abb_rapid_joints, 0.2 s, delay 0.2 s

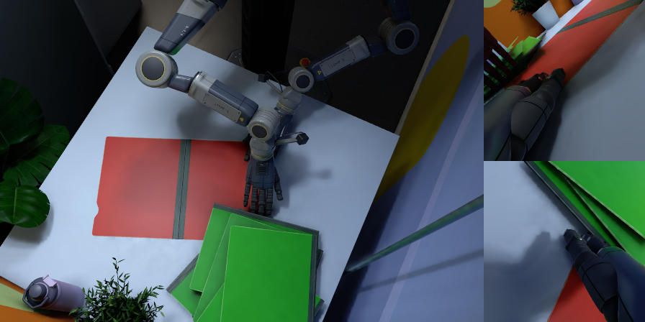R joints 52 65 -100 90 39 -70 69, 517 -240 764, -17 5 -98, 92 -34 -17, 30, tips 55 104 74, 27 144 96, 4 153 102, -18 144 98, -40 123 85. L joints 3 40 -97 77 -11 -36 69, 391 -200 703, 19 -27 -94, -63 71 -33, 30, tips 55 -104 74, 27 -143 97, 4 -154 100, -18 -145 97, -40 -124 83. Torso joints 529. Camera 889 -438 2089, -32 11 -94, 32 95 0
T_ROB_R: MoveAbsJ [52.4,65.2,-100.1,90.2,39.4,-69.8,68.6], vmax, fine, tool0;
T_ROB_R: g_MoveTo 29.6;
T_ROB_R: Set_thumb [55.0,104.0,74.1];
T_ROB_R: Set_index [26.6,143.8,96.4];
T_ROB_R: Set_middle [4.4,153.4,101.8];
T_ROB_R: Set_ring [-17.8,144.4,97.7];
T_ROB_R: Set_little [-39.9,123.3,84.8];
T_ROB_L: MoveAbsJ [2.7,40.3,-97.4,76.9,-10.7,-36.2,68.9], vmax, fine, tool0;
T_ROB_L: g_MoveTo 30.2;
T_ROB_L: Set_thumb [55.4,-103.7,74.3];
T_ROB_L: Set_index [27.0,-143.3,97.1];
T_ROB_L: Set_middle [4.3,-154.5,100.4];
T_ROB_L: Set_ring [-17.9,-145.5,96.7];
T_ROB_L: Set_little [-40.4,-123.7,83.4];
Set_torso [529.0];

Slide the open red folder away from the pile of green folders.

T_ROB_R: MoveAbsJ [52.4,65.4,-100.0,90.1,39.5,-69.8,68.5], vmax, fine, tool0;
T_ROB_R: g_MoveTo 29.4;
T_ROB_R: Set_thumb [55.9,103.3,74.6];
T_ROB_R: Set_index [26.7,143.7,96.4];
T_ROB_R: Set_middle [4.2,153.3,101.7];
T_ROB_R: Set_ring [-18.2,144.0,98.1];
T_ROB_R: Set_little [-40.0,123.3,84.7];
T_ROB_L: MoveAbsJ [-0.9,43.3,-99.5,73.7,-0.8,-37.0,65.5], vmax, fine, tool0;
T_ROB_L: g_MoveTo 15.2;
T_ROB_L: Set_thumb [55.4,-103.8,74.2];
T_ROB_L: Set_index [25.7,-128.3,110.8];
T_ROB_L: Set_middle [9.2,-124.5,123.4];
T_ROB_L: Set_ring [-11.9,-121.5,115.7];
T_ROB_L: Set_little [-40.2,-122.5,85.1];
Set_torso [527.6];
